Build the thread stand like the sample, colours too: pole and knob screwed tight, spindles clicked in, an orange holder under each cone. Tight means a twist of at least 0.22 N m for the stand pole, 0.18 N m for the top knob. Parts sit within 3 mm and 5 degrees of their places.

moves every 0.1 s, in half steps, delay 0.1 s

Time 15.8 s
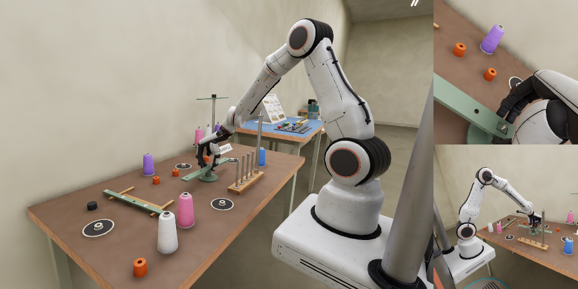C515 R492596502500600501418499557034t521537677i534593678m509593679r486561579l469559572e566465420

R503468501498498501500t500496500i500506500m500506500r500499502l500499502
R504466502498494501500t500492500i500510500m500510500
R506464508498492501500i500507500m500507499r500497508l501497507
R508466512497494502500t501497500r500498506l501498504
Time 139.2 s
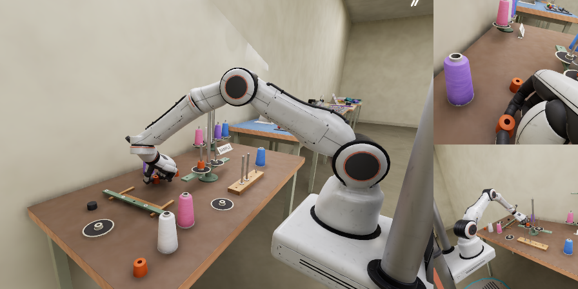C515 R432609486468591527564500577013t525542655i525588657m509564589r486561579l469559572e517499410

R508420509500480500500
R510404518500474500500
R514400527500472500500
R519400538500470500500
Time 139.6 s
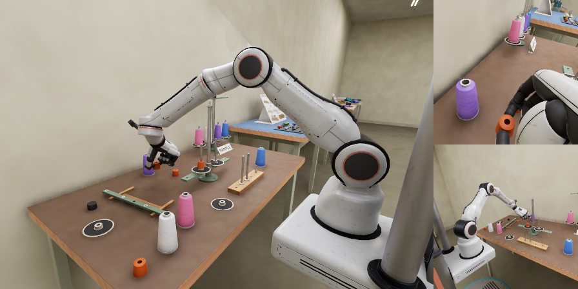C515 R433590489464591521550500586013t525541655i525587657m509564589r485561579l469559572e526487409

R522404543500470500500
R526408552500470500500
R531410559498470501500
R537418564498470501500
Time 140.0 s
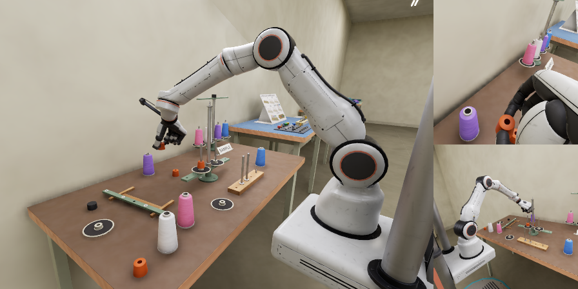C515 R437570498461591512529500596013t525541655i525587657m509564589r485561579l469559572e539475410

R539422568500470500500
R543428573500470500500
R548436574501472502500
R555444573501474502500
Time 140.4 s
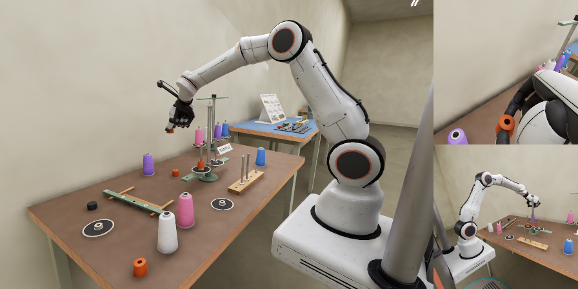C515 R447553515459591501504501600013t525541655i525587657m509564589r485561579l469559572e552469416

R560448573501476502500
R567458566500476500500
R578466560500476500500
R589474545501476502500
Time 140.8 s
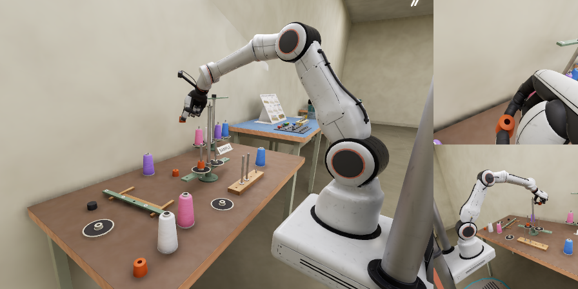C515 R461543530460591493485501599013t525541655i525587657m509564589r485561579l469559572e560468422

R597484525501478502500
R603498497500482500500
R597510472500484500500
R588522451500486500500
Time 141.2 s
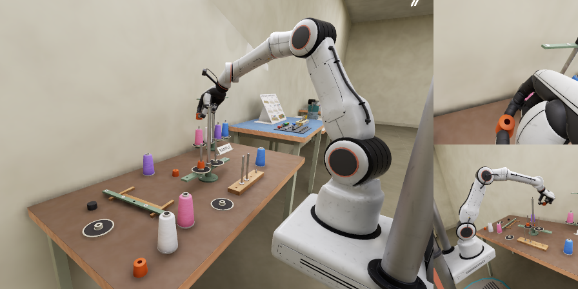C515 R480542532460591488472500596013t525542655i525588657m509564589r485561579l469559572e568465421

R580530443499490498500
R569544438497494499500
R555552443499496498500
R535554459499500498500
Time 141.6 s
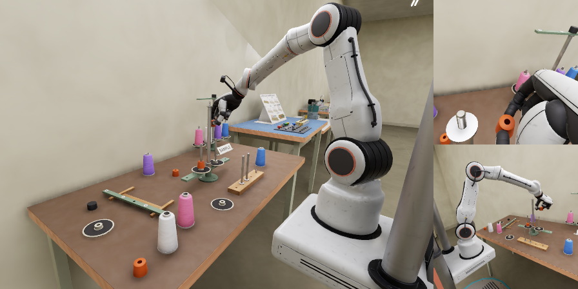C515 R498552518461591487466499594013t525542655i525588657m509564589r485561579l469559572e578458409

R515546480
R504530492496502498500
hold
hold
